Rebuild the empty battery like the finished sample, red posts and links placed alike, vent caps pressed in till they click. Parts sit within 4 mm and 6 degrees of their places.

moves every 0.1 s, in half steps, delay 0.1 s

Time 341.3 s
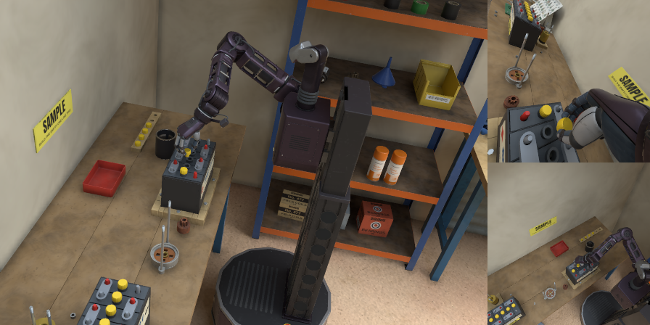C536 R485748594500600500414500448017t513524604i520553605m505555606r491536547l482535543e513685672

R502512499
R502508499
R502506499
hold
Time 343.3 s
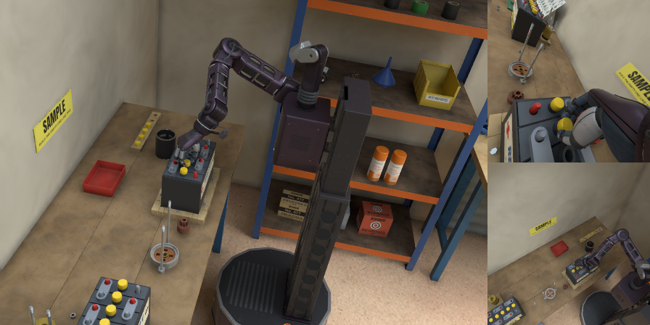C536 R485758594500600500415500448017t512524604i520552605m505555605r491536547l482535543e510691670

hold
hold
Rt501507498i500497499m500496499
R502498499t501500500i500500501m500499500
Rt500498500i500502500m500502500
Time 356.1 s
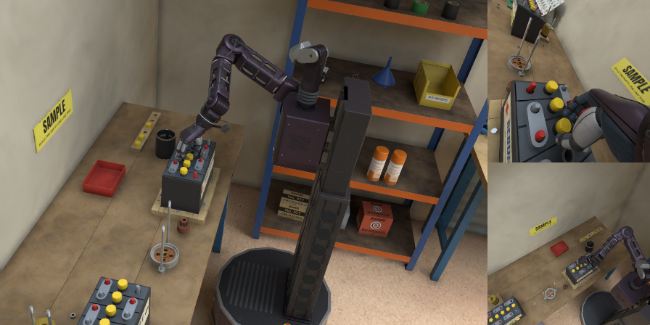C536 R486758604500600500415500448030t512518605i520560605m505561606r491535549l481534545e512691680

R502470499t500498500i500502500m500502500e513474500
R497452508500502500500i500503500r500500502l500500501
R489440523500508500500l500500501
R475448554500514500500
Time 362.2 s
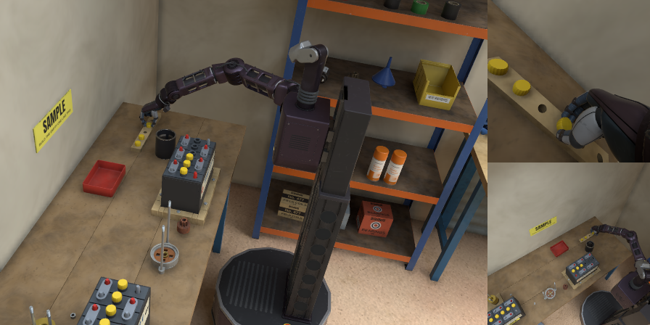C536 R436798706500600500401500514017t513524604i520554605m505554606r491534553l482533548e521727710

R501482497r500500498
R501474497e501478502
R501462497r500500498l500500498e505474506
R502446495e505466506
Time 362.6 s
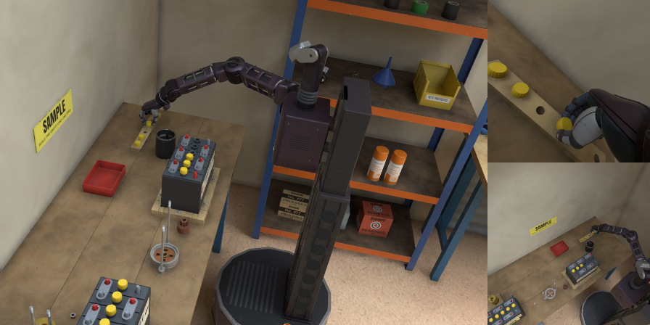C536 R436796706500600500401500515018t513524604i520554605m505554606r492534551l483533546e521726710

R504430485
R504414471r500501498l500501498
R506406451
R509408434t500512497i499495499r500501498
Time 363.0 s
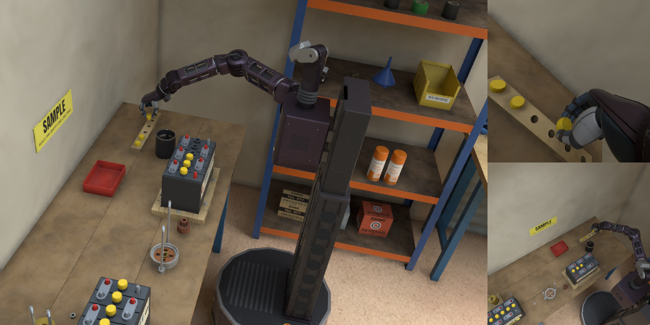C536 R437783703500600500401500515018t513524604i520554605m505554606r492534549l482533545e523718711

R513418419t501514496i499494498m500491496l500501499
R517428410t501515495m500490496r500501499e499446483
R523438403e496446478
R526444400l500501500
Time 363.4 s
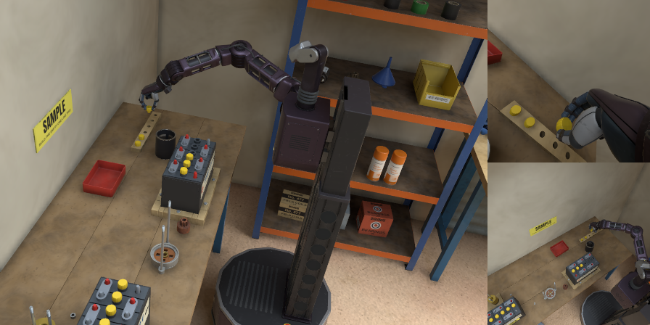C536 R439767689500600500401500515017t513524604i520553605m505554606r492535548l482534543e523707710

R531450397t501515496r500501499
R536456397
R540460397e493458466
R545464397
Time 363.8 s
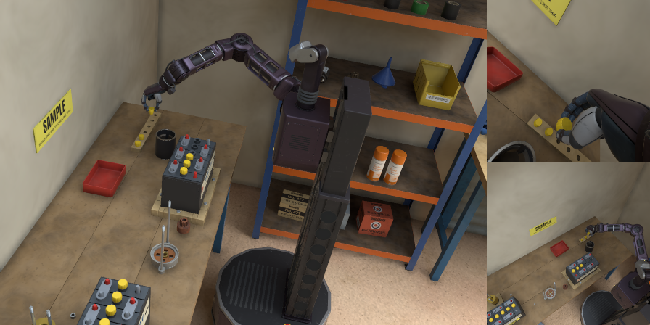C536 R444757670500600500401500515017t513524604i520553605m506554606r492536547l482535543e522698705

R549466397
R554468398
R558470402
R561472405e496460453
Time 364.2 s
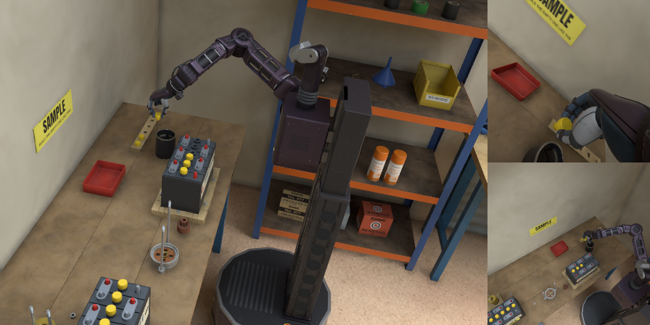C536 R453751650500600500401500515017t513524604i520553605m506554606r492536547l482535543e521691697

R568476409e497458451
R573476411e500458447
R578478412e501460446
R583482417e514448436
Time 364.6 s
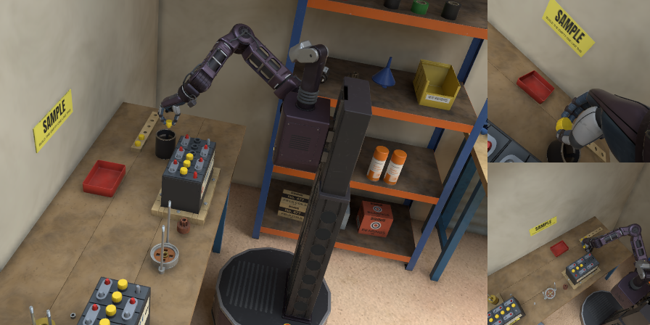C536 R466746633500600500401500515017t513524604i520553605m506554606r492536547l482535543e520683688

R582488424e516448435
R578496435e514460440
R563508451
R545522468
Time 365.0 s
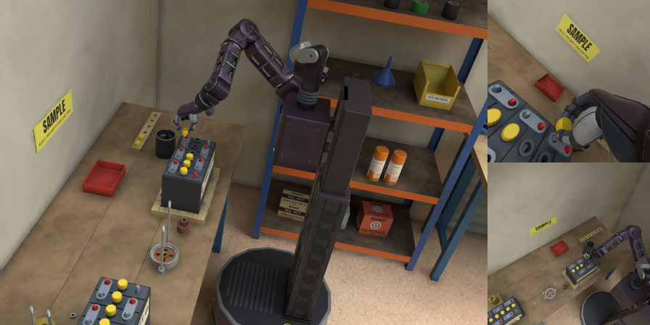C536 R482743618499600500401499515017t513524604i520553605m506554606r492536547l482535543e522674676

R525528482
R510526493
R503518496
R502514499
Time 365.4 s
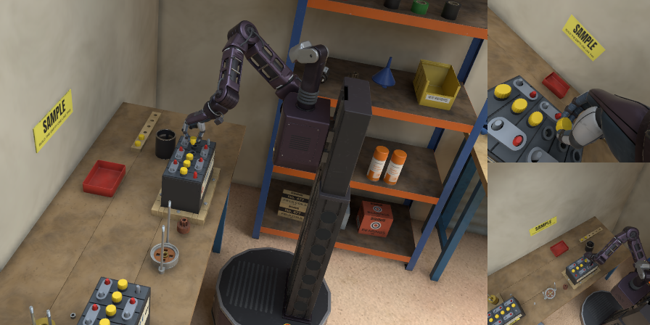C536 R488748614500600500401500515017t513524604i520553605m506554606r492536547l482535543e521674671

R501510497
R499506498
R499502498
hold
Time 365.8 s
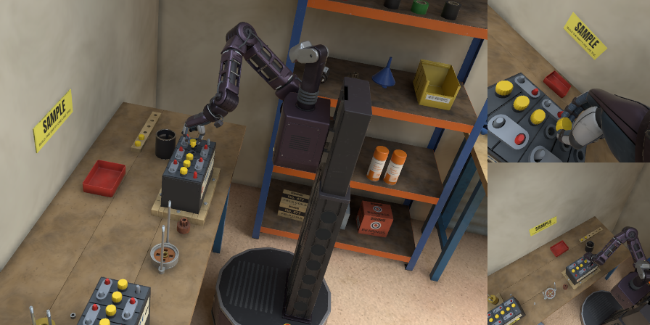C536 R488750614500600500401500514017t513524604i520553605m506554606r492536547l482535543e520675671

R502500499
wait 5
R499500498
hold
hold
hold
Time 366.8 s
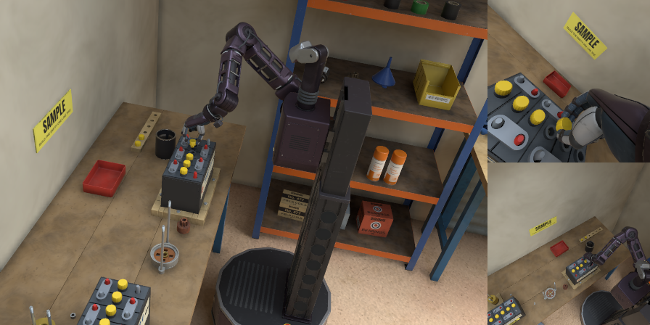C536 R487750614500600500401500514017t513524604i520553605m506554606r492536547l482535543e520675671

R503514496
R503528496
R503534496
R501530497
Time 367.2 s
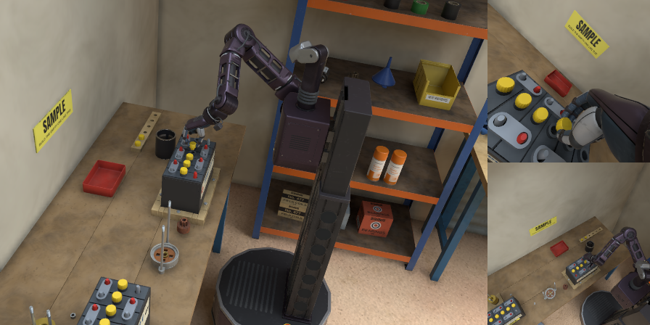C536 R488754614500600500401500514017t513524604i520553605m506554606r492536547l482535543e519677670

R502524499
R502520499
R500512500t501514496i499496499m499492497
hold
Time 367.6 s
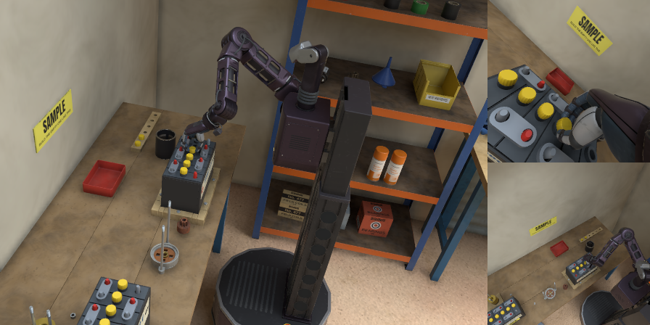C536 R488758614500600500401500514017t513524604i520553605m506554606r492536547l482535543e517679669

Rt501511497i499497499m499493498
Ri499496499
hold
R501500497m500494498
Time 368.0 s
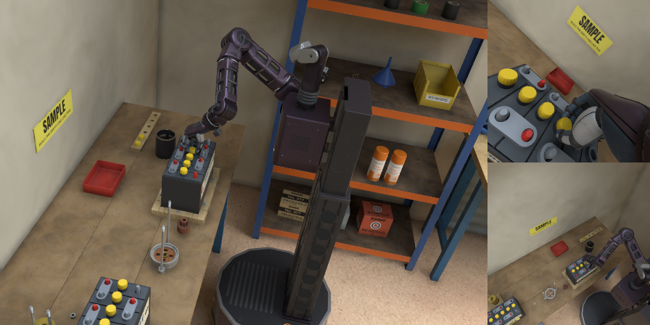C536 R488759614500600500401500514017t514524604i520554605m504553606r492536547l482535543e516680669

Rt500509498i500497499m500495498
Rt500503500i500499500m500498500
R502498499t500499500i500501500m500501500
Rt500497500i500503500m500503500
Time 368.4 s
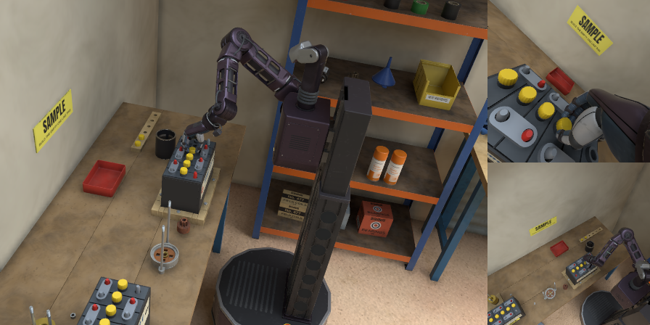C536 R488759614500600500401500514019t514523605i520554605m504554606r492536547l482535543e516680669

Rt500495500i500505500m500505500
Rt499494499i500507500m500508499r500499504l501498502
Rt499497500i500505500m501506499r500499503l500499502
Rm501503499r500498506l500498505
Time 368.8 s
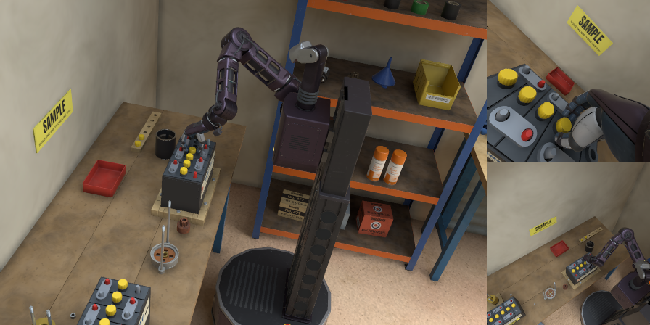C536 R488758614500600500401500514030t513518604i520560605m504560606r492535548l482534544e516680669

R499490498r500500503l500499503
R499472498r500500503e514480502
R495454504t500498500i500502500m500502500r500500502l500500501
R489440514500496500500l500500501
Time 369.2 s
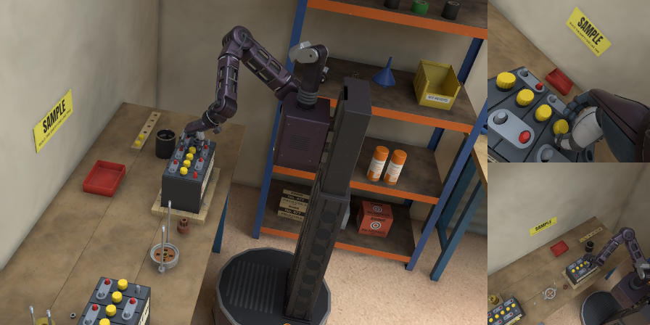C536 R487755614500600500401500514032t513517605i520561605m505562605r492535553l482533547e517678669

R470446539500492500500r500500502
R447466567500490500500r500499502l501500502
R431490588500490500500
R425508595500490500500e512532583
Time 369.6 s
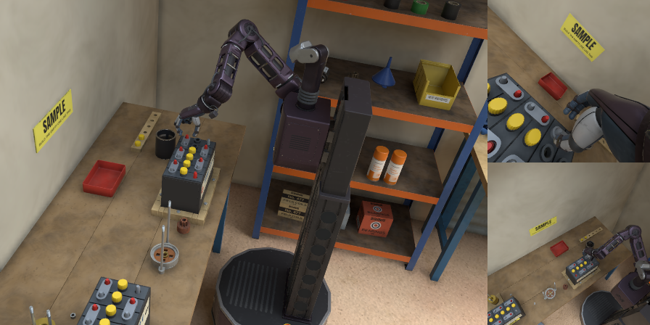C536 R480747623500600500400500510036t513515605i520563605m505564605r492534555l482533549e522676679

R423518594501488502500l500500501
R426524592501488502500
R426528592501488502500
R426532592500490500500
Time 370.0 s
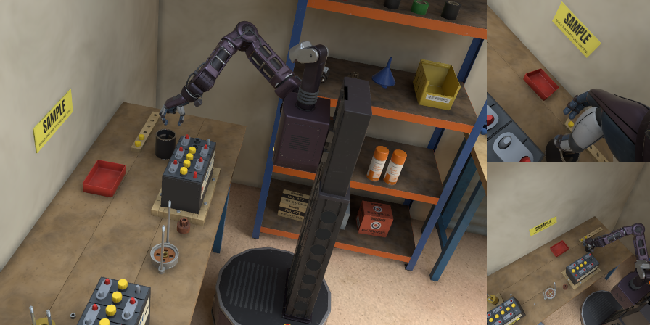C536 R465750641500600500400500502036t513515605i520563605m505564605r492533556l482533550e523683694

R427536589501490502500e501546539
R428538587501488502500e497546530
R430544586501488502500e492550526
R432550585500488500500e487556519
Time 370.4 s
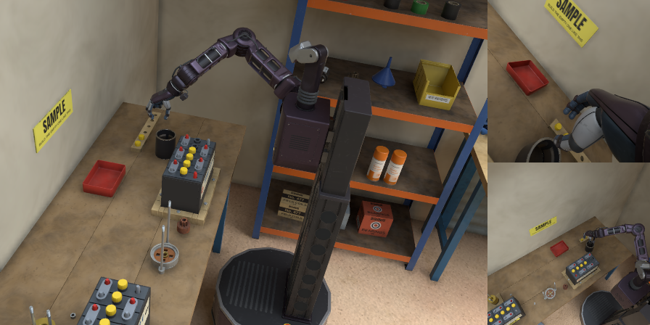C536 R451757659500600500400500494036t513515605i520563605m505564605r492533556l482533550e524693703

R434560582501490502500
R438568575501490502500
R446574565501490502500
R458580551501490502500
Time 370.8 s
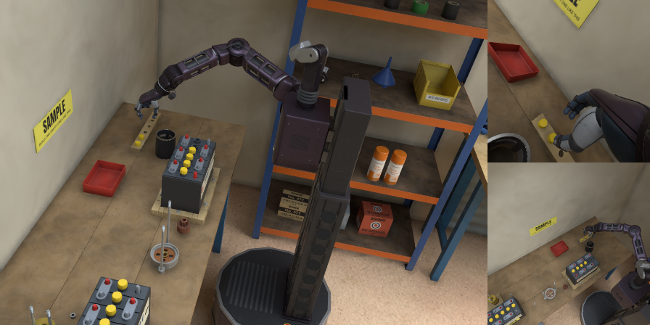C536 R438770676501600500401501487036t513515605i520563605m505564605r492533556l482533550e520705706

R471578533501490502500
R485568516
R495548503500496500500
R498528496
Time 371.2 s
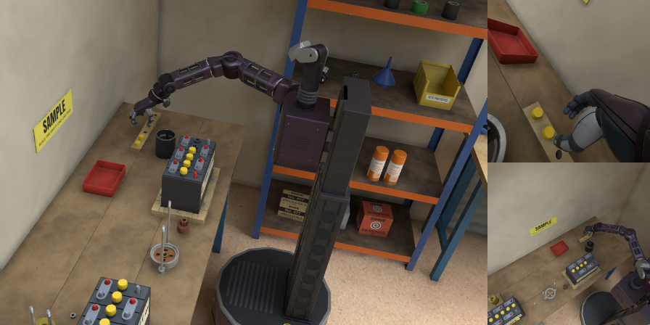C536 R433784682500600500402500481036t513515605i520563605m505564605r492533556l482533550e517718705

R500514496
R501506497
hold
hold
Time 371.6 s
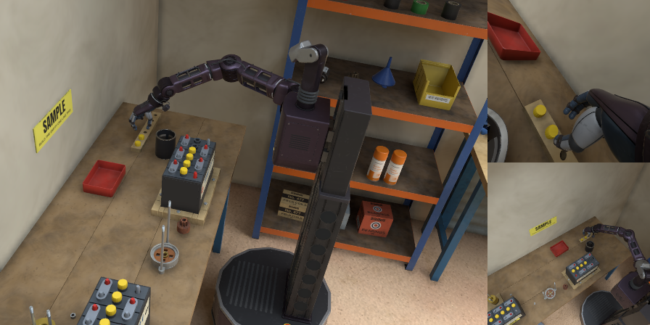C536 R433787682500600500402501481036t513515605i520563605m505564605r492533556l482533550e516721704

R501500497
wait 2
R504514498499498503500
R504530498e497514499
R504542498
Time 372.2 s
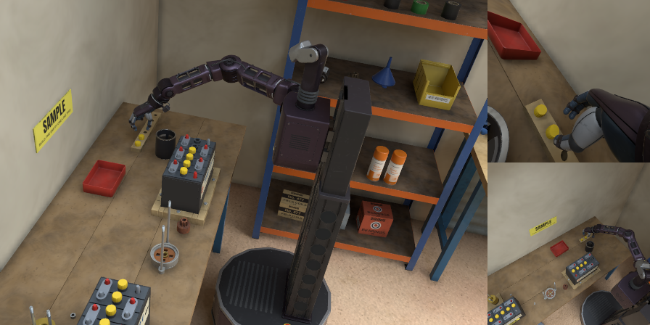C536 R433789682500600500402500480036t513515605i520563605m505564605r492533556l482533550e516722704

R501540497
R502536499
R502528499
R502516499
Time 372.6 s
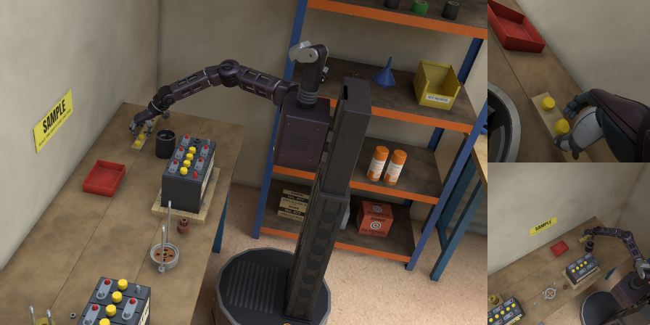C536 R433797682499600499402499480036t513515605i520563605m505564605r492533556l482533550e515727702

hold
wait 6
Rt500513500i500489500m500488500
hold
Rt500512500i500488500m500488500
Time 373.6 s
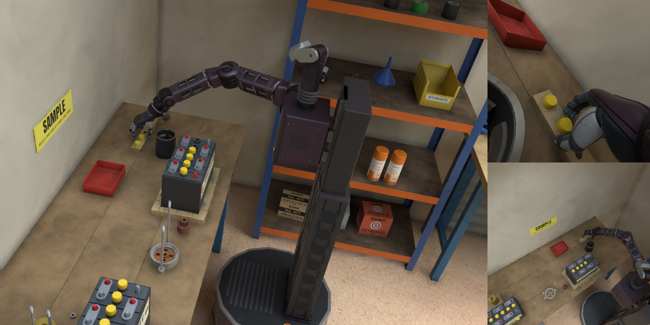C536 R433798682499600500402499480032t513517605i520562605m505562605r492533556l482533550e515728702

Rt500505499i499499500m500498499
Rt501510496i499498498m500497497r500500498l500500498
Rt501516494i498496498m500494496
R503496496t501515495i499494498r500500497l501500498
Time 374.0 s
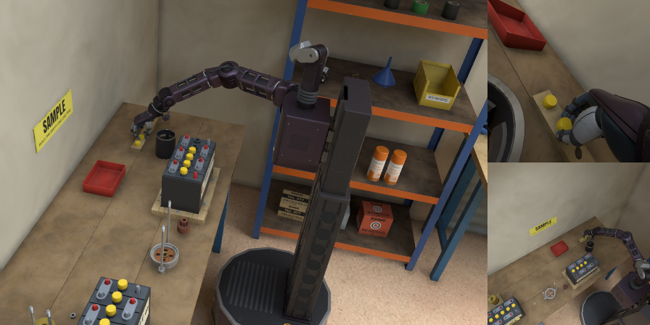C536 R433798682499600500402499480019t513524605i520555605m505555606r492533555l482533550e515728702

R503488496i499492498m499492497l501500498
R502480499r500500498
R502474499r500500498l500500498
R503462496
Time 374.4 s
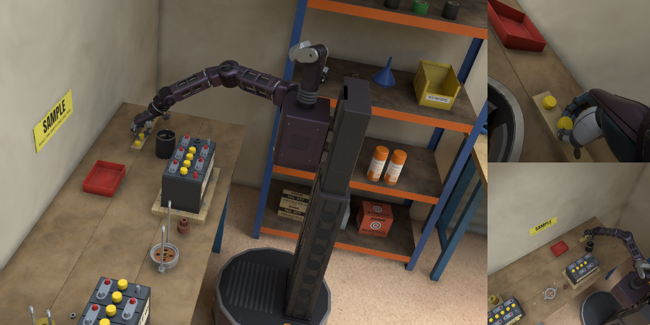C536 R433797682499600500402499480017t513526604i520555605m505555605r492533552l483533547e516727703

R504448494i499493498r500500498l500500498
R506428489e509450509
R510412480r500500498l500500498
R517404466
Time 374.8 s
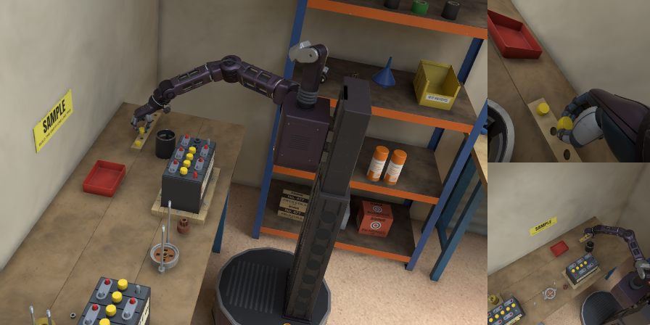C536 R433788682499600500402499480017t513525604i520554605m504555605r492533550l482533545e517721704

R525402451
R534410436502504499500r499501499l500501499
R541420428502510499500e512424488
R549430420500518500500e510422480
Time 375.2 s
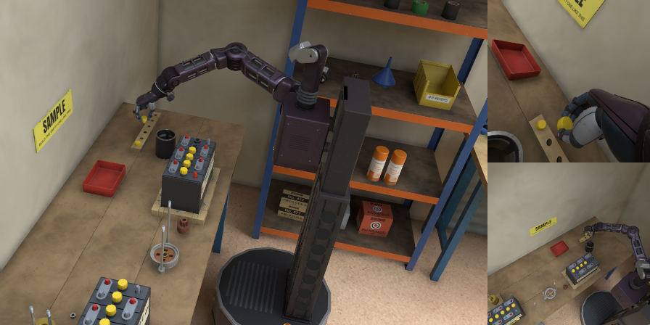C536 R437769673499600500402499481017t513525604i520554605m504555605r492533549l482533544e519708705

R555438415499524498500
R561446414499528498500t500513496r500501499l500501499
R566450414499530498500
R569454417500532500500
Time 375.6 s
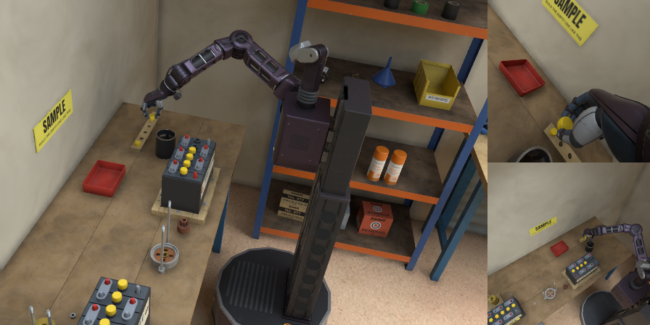C536 R447757658499600500400499495017t513525604i520554605m504555605r491534548l482534543e521694700

R574458419500530500500e507440448
R579462419499530498500e507440444
R585466422499530498500e509444438
R587470426499530498500
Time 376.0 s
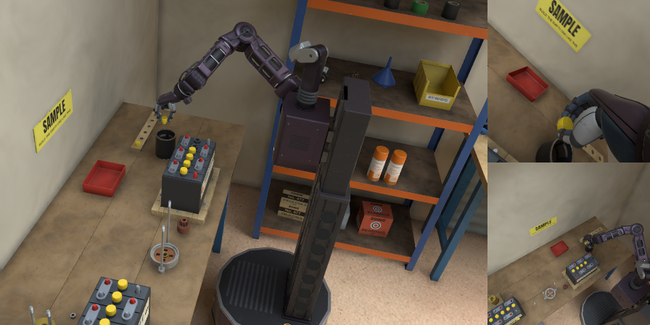C536 R461749642499600500401499516017t512525604i520554605m504555605r492535547l482535543e522682691

R593474430499530498500e519442427
R590480438501530497500e526438419
R587490446501528497500e524448425
R571506458499522498500e512470441
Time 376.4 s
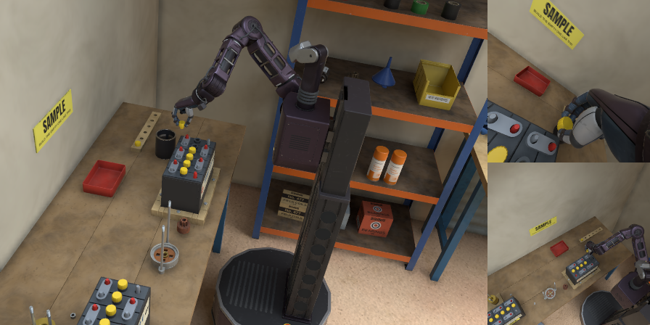C536 R479744630499600500406499535017t512525604i520554605m504555605r492535547l482535543e526671678

R547522473499516498500
R524530486499512498500
R512528492
R505520496
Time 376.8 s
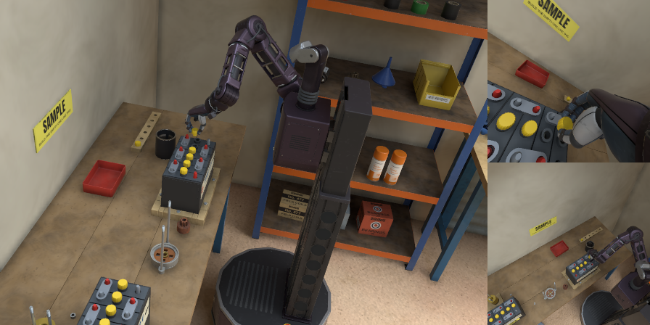C536 R489747624499600500411499547017t512525604i520554605m504555605r492535547l482535543e527667668

R501512497
R499508498
R499506498
hold
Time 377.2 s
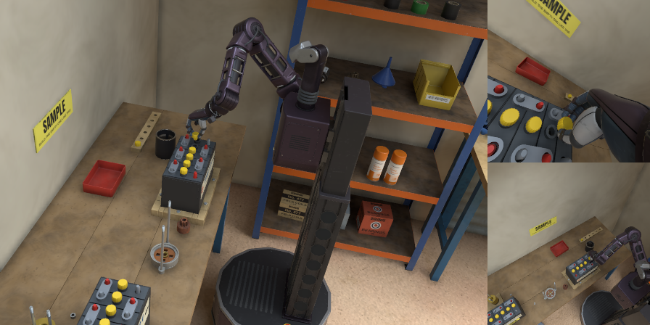C536 R489750624499600500412499547017t512525604i520554605m504555605r492535547l482535543e525669667

hold
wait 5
R503516496
R505532496
R505538496
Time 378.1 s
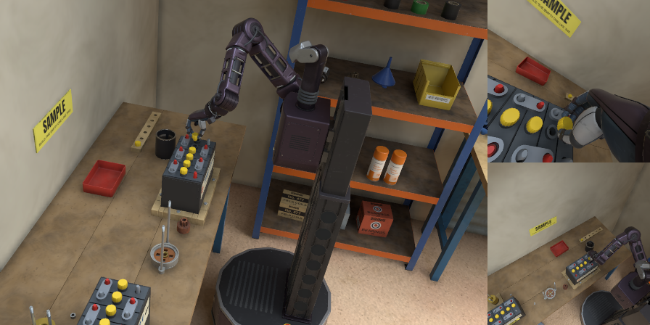C536 R489751624499600500412499547017t512525604i520554605m504555605r492535547l482535543e525669667

R501530497
R502524499499500498500
R502520499
R502512499500500500500
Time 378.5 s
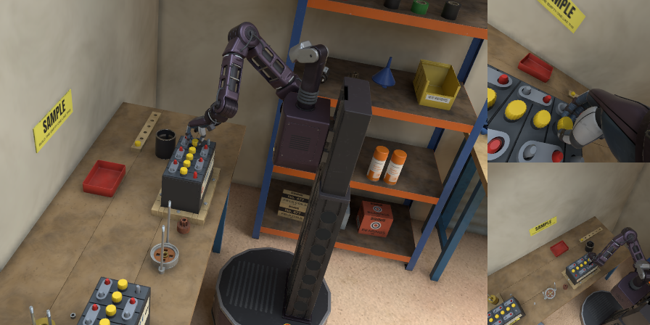C536 R490757623500600500412500547017t512526604i520554605m504555605r492535547l482535543e521672665

hold
hold
R501498497t501510497i499494498m501494498r500501500
Rt500503499i499498499m500498499
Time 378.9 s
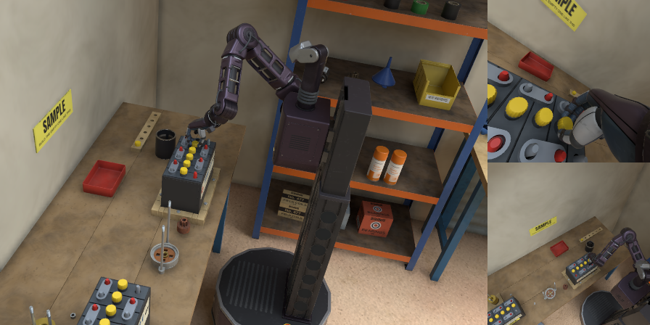C536 R490759623500600500412500547017t512525604i520554605m504555605r492535547l482535543e521673665

Rt500499500i500501500m500501500r500499500
Rt500497500i500504500m499503500r500499500
Rt500496500i500505500m500505500
Rt501494500i500506500m500506500r500500503l501498502
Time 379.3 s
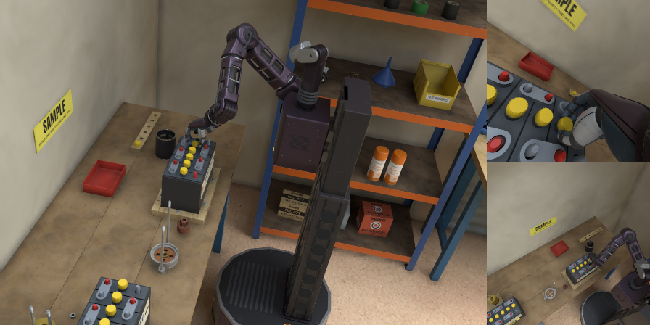C536 R490759623500600500412500547021t512523604i520556605m505557605r492535547l482535542e521673664

Ri500504500m501503500r500499503l500498504
R500498500r500501505l500499503
R500486500r500500505l500500505
R500468500t500497500i500502500m500502500
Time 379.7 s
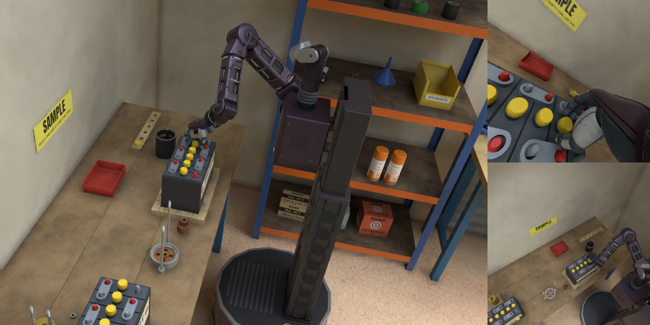C536 R490758623500600500412500547031t513518604i520561605m505562605r492534551l482533546e521673665

R493448503500494500500r500499503
R482438513500484500500e534474544
R458450533500474500500l500500501
R430472557500468500500
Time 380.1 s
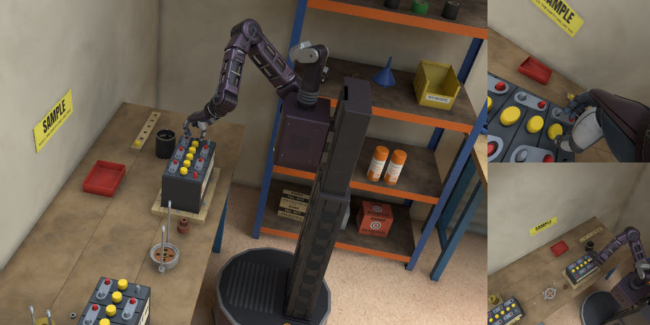C536 R488750624500600500410500543035t513515604i520563605m505563605r492534555l482533549e525669669

R411500573500464500500
R404518578500462500500e492548586
R407528575501462502500
R408532572501462502500e486572573
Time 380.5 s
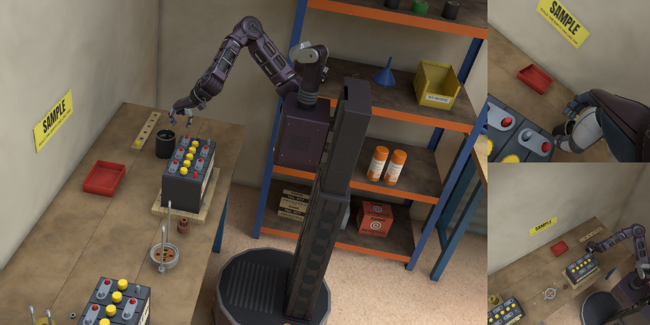C536 R473748637501600500402501521036t513515604i520563605m505564605r492534555l482533550e525675686

R408540572501464502500e481584568
R408546572500464500500e481582553
R410552571501464502500e481574535
R414556567499466503500e477576522
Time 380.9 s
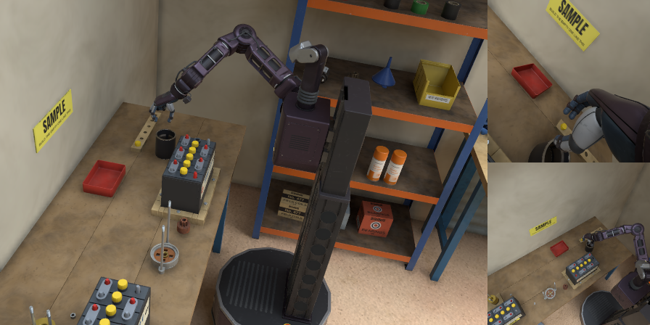C536 R455755652501600500400501497036t513515604i520563605m505564605r492534555l482533550e522689698

R419564562499476503500e474578510
R425574557e467580496
R438584547e468580488
R452590534e470578483
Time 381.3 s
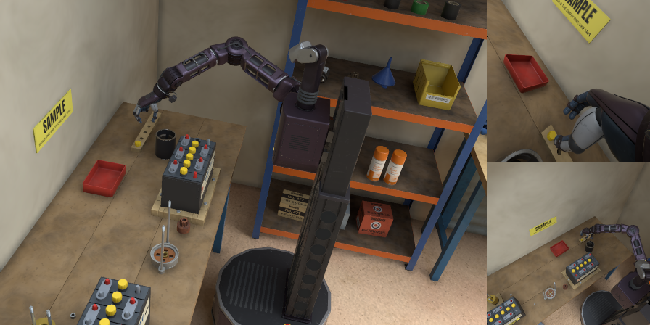C536 R438767665501600500402501480036t513515604i520563605m505564605r492534555l482533550e517704701

R470580521e477564484
R485568509e484546485
R496546500
R500528496
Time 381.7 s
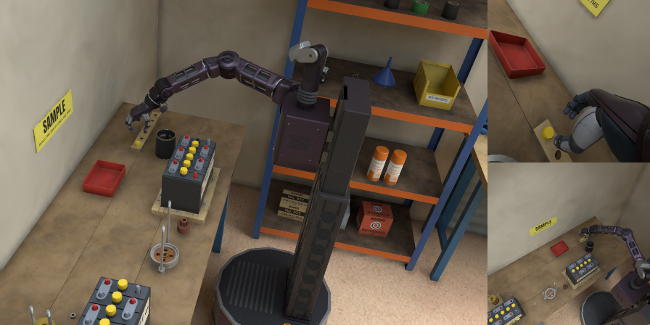C536 R431783670500600500402500480036t513515604i520563605m505564605r492534555l482533550e513716698

R501514497
hold
R501502497
hold
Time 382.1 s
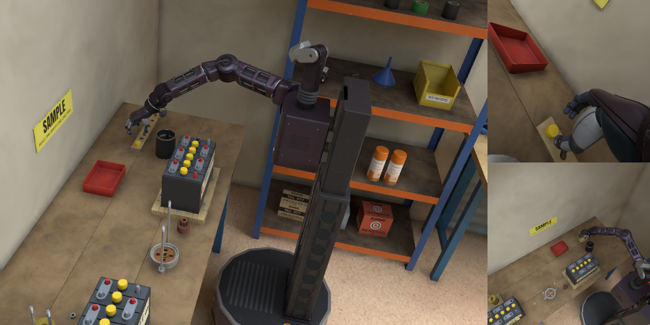C536 R431787670500600500402500480036t513515604i520563605m505564605r492534555l482533550e512719697

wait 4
R503498496
hold
hold
hold
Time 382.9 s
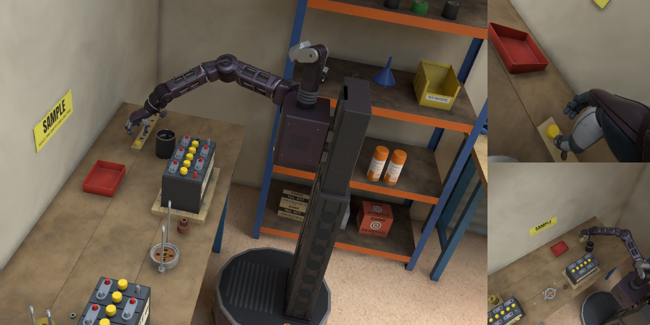C536 R431787670500600500402500480036t513515604i520563605m505564605r492534555l482533550e512719697

R502514499
R500528500
R502542499
R502542499
R502536499
